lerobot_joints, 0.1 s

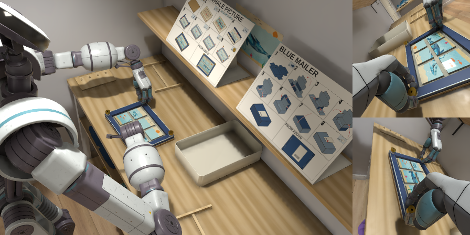R joints 50 33 -76 119 28 -62 28, 452 96 53, 0 1 -100, 59 81 1, 19, tips 22 39 153, 34 78 155, 9 78 155. L joints 40 50 -31 79 91 -75 -73, 647 395 53, 1 -1 -100, -20 98 -1, 19, tips 22 -38 153, 34 -77 155, 9 -77 154. Torso joints 548. Base. Camera -25 -972 1342, 40 61 -68, 86 -51 5
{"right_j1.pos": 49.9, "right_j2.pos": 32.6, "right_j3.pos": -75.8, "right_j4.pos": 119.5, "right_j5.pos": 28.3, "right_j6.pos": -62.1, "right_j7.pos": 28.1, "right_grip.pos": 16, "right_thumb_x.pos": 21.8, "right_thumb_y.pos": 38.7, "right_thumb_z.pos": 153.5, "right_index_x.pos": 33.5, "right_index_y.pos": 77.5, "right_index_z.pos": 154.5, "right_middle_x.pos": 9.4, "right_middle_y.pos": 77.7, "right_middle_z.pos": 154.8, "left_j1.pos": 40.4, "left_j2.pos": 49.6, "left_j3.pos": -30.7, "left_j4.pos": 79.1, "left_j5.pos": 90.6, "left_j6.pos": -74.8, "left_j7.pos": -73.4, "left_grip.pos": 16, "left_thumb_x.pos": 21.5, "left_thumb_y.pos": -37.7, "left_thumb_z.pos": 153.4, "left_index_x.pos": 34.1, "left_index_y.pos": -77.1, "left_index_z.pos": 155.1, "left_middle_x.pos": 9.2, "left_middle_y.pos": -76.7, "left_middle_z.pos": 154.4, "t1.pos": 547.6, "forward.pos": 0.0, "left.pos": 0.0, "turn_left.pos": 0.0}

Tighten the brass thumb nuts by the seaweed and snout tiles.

{"right_j1.pos": 50.1, "right_j2.pos": 32.4, "right_j3.pos": -75.9, "right_j4.pos": 119.2, "right_j5.pos": 28.5, "right_j6.pos": -62.5, "right_j7.pos": 27.9, "right_grip.pos": 9, "right_thumb_x.pos": 22.8, "right_thumb_y.pos": 51.7, "right_thumb_z.pos": 149.5, "right_index_x.pos": 32.5, "right_index_y.pos": 76.5, "right_index_z.pos": 153.5, "right_middle_x.pos": 8.4, "right_middle_y.pos": 72.7, "right_middle_z.pos": 152.8, "left_j1.pos": 40.5, "left_j2.pos": 49.5, "left_j3.pos": -30.7, "left_j4.pos": 78.9, "left_j5.pos": 90.5, "left_j6.pos": -74.8, "left_j7.pos": -73.4, "left_grip.pos": 2, "left_thumb_x.pos": 21.5, "left_thumb_y.pos": -43.7, "left_thumb_z.pos": 151.4, "left_index_x.pos": 33.1, "left_index_y.pos": -73.2, "left_index_z.pos": 154.1, "left_middle_x.pos": 9.2, "left_middle_y.pos": -73.7, "left_middle_z.pos": 153.4, "t1.pos": 547.3, "forward.pos": 0.0, "left.pos": -0.1, "turn_left.pos": 0.0}
